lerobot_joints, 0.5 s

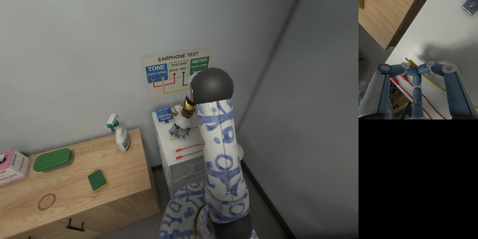R joints -9 34 -12 106 34 55 43, 484 80 35, -12 35 -93, 33 -87 -37, 2, tips 0 -8 129, 8 2 133, -9 3 133. Torso joints 550. Base. Head -9 48. Camera 18 139 692, 66 -10 -74, -16 -99 0
{"j1.pos": -8.6, "j2.pos": 34.3, "j3.pos": -12.4, "j4.pos": 105.6, "j5.pos": 34.1, "j6.pos": 54.6, "j7.pos": 43.4, "grip.pos": 1, "thumb_x.pos": 0.0, "thumb_y.pos": -8.3, "thumb_z.pos": 129.2, "index_x.pos": 8.5, "index_y.pos": 2.3, "index_z.pos": 132.9, "middle_x.pos": -8.9, "middle_y.pos": 2.7, "middle_z.pos": 132.6, "t1.pos": 549.9, "forward.pos": 0.0, "left.pos": 0.0, "turn_left.pos": 0.0, "pan.pos": -8.9, "tilt.pos": 48.1}

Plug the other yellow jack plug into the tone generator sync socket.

{"j1.pos": -10.1, "j2.pos": 28.5, "j3.pos": -12.4, "j4.pos": 107.8, "j5.pos": 32.0, "j6.pos": 51.4, "j7.pos": 41.0, "grip.pos": 0, "thumb_x.pos": 0.0, "thumb_y.pos": -7.2, "thumb_z.pos": 129.0, "index_x.pos": -1.5, "index_y.pos": -0.7, "index_z.pos": 126.7, "middle_x.pos": 1.0, "middle_y.pos": -0.3, "middle_z.pos": 126.7, "t1.pos": 549.9, "forward.pos": 0.0, "left.pos": 0.0, "turn_left.pos": 0.0, "pan.pos": -9.1, "tilt.pos": 48.1}
